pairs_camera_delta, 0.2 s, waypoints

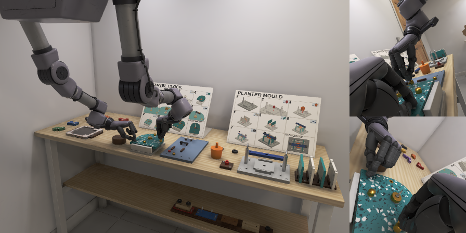R -67 97 1213, -15 89 43, -57 -43 70, 0, tips 15 44 123, 21 51 126, 5 47 124, -11 41 61, -27 39 55. L -199 114 1217, 58 81 -2, -81 58 5, 0, tips 12 -47 118, 21 -49 124, 5 -44 66, -12 -42 59, -27 -39 53. Base. Camera 511, 2 -96 -28

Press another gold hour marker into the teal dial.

R: position x=-3 y=+3 z=+2 rotation rx=+0.2 ry=+0.0 rz=+0.1 thumb thumb_x=+3 thumb_y=+23 thumb_z=-13 index index_x=-1 index_y=-13 index_z=-6 middle middle_x=+0 middle_y=-10 middle_z=-6 ring ring_x=+0 ring_y=+1 ring_z=-4 little little_x=+0 little_y=+1 little_z=-1 | L: position x=-1 y=+1 z=+0 rotation rx=-0.1 ry=+0.0 rz=+0.1 thumb thumb_x=+4 thumb_y=-13 thumb_z=-5 index index_x=-1 index_y=+17 index_z=-9 middle middle_x=+0 middle_y=+0 middle_z=-2 ring ring_x=+0 ring_y=-1 ring_z=-2 little little_x=+0 little_y=-1 little_z=-1 | base forward=+0 left=+0 turn_left=+0.0
